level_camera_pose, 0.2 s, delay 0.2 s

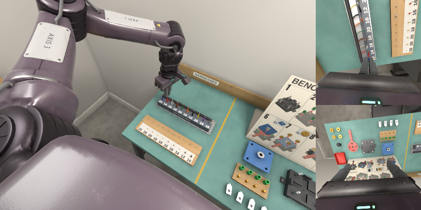R 533 318 75, 0 100 0, -82 0 57, 110. L 42 541 452, 0 100 0, -76 0 -65, 4. Base. Head 35 54. Camera 640, 0 81 58, 100 0 0
R633580269500600500418500557110 L511635363500600500424500435004 B500500500 E500500

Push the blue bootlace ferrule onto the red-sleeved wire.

L510637363500600500424500434000 E499500
